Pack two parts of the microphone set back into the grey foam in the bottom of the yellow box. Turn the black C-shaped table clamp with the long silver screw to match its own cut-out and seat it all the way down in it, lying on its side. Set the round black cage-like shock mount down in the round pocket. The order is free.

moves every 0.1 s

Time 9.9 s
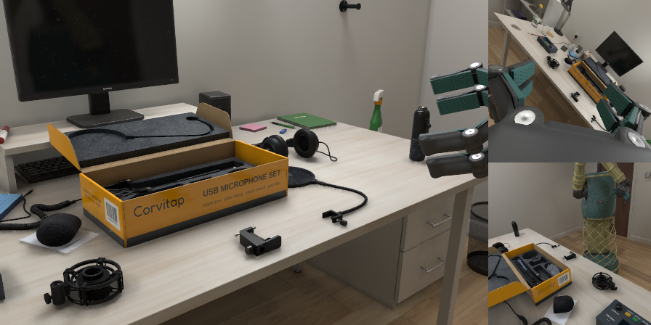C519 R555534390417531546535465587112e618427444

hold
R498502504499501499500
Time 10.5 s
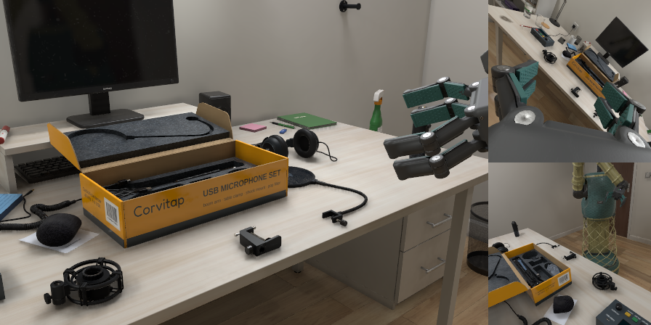C519 R549540401422538551541470586105e614430452

R478522541492509495496
R478523542492509495500
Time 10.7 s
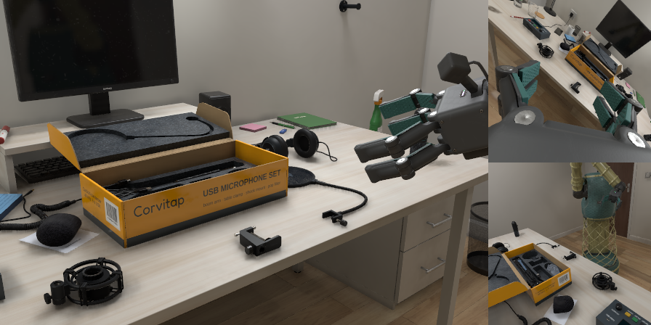C519 R545545410428544553546473584101e610433460

R478523542492509496495
R478523542492509497500
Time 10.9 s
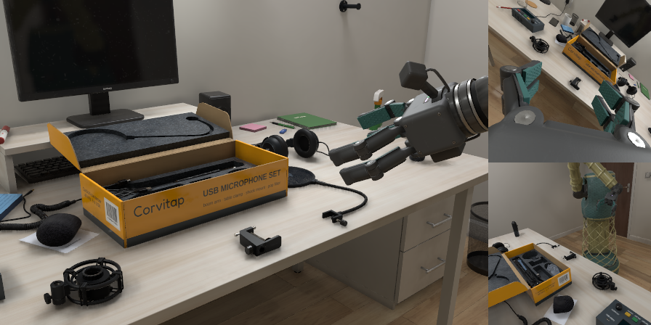C519 R540550419433549555551477583097e607437468

R478522541492509497495
R478523542492509497500
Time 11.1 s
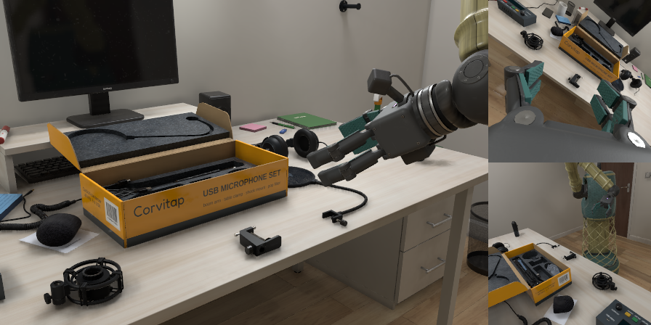C519 R535555429438554557557481580092e605441476

R478523542491509497495
R478522542491509498500
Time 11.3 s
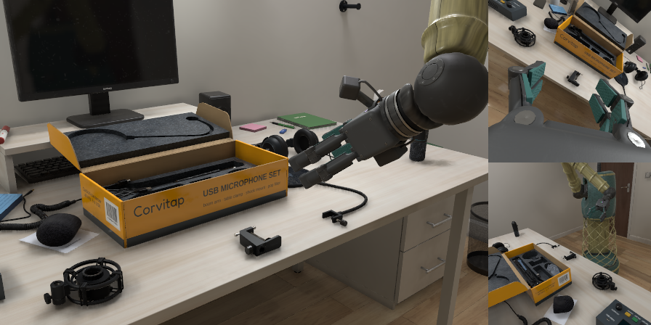C519 R530560438443559557562485577088e604446485

R478523542492508498495
R478523541492508498500
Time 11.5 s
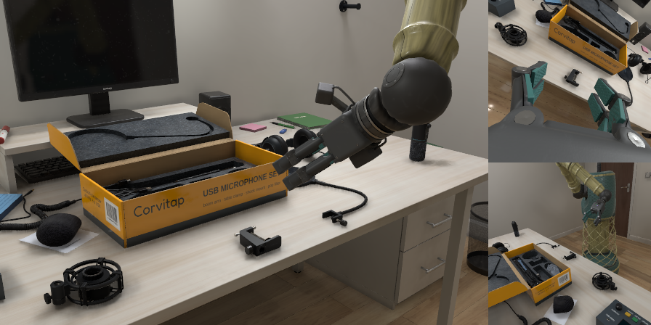C519 R525565448448563557566489574083e603450493

R478523541492509498495
R478523541492508498500
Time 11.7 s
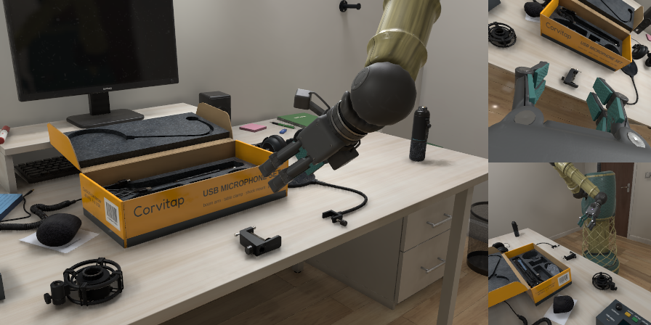C519 R520571457453568556571492570079e602455500

R478522542492508498495
R480523540492508498500
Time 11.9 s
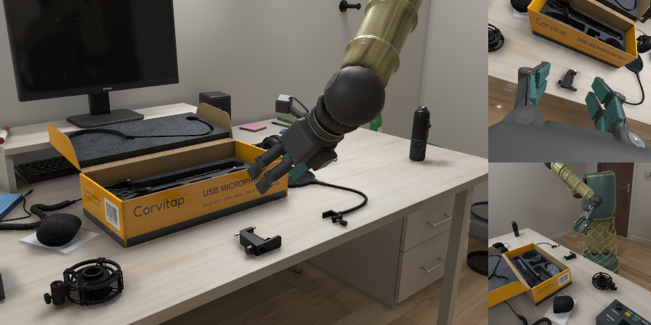C519 R517574464456571555574494566075e602460507

R481525537493507499496
R483527532495505499500
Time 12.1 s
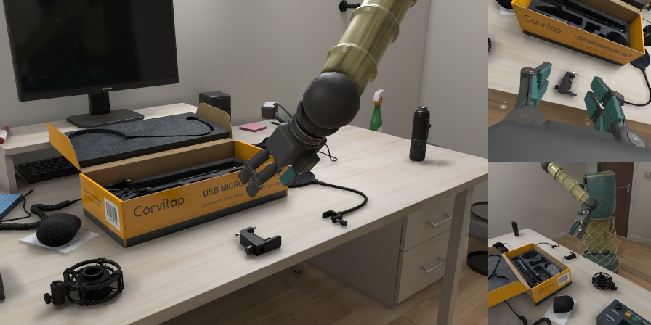C519 R511581474461575553579497561071e602465513

R485527526496503500495
R488528522497502500500
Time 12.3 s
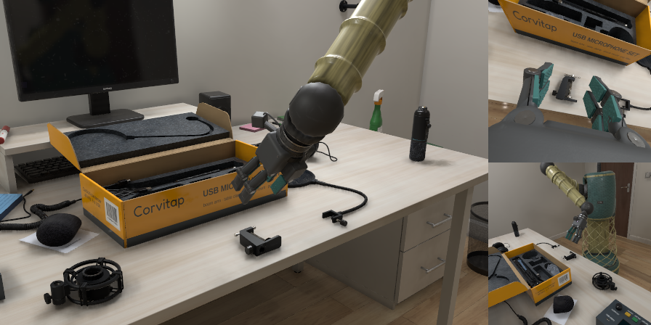C519 R508588480462577552580499560066e601470516

R489529520498502500500
R491525517
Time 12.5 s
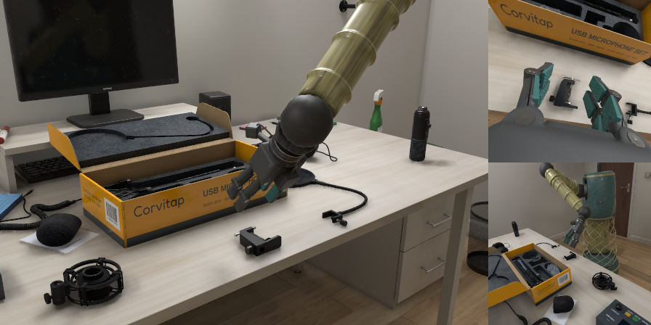C519 R506594484463577552581499558066e599475518

R494518512499501500500
R497510506
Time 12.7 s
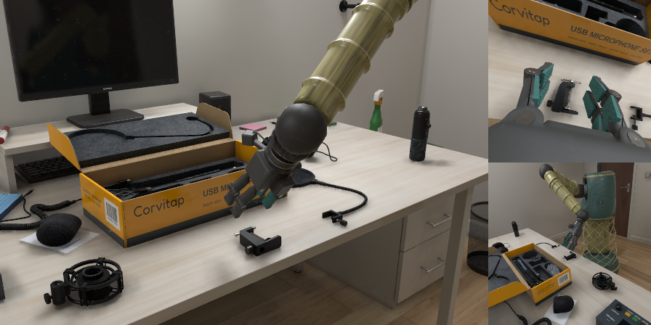C519 R505598487464578551582500558066e598478519

R499503501500500501497
hold
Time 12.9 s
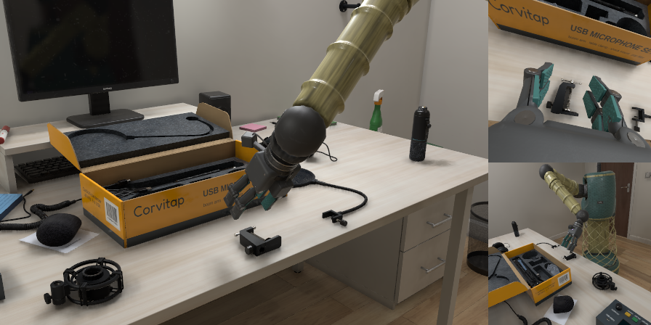C519 R505598487463578551582500558064e598479519

hold
hold
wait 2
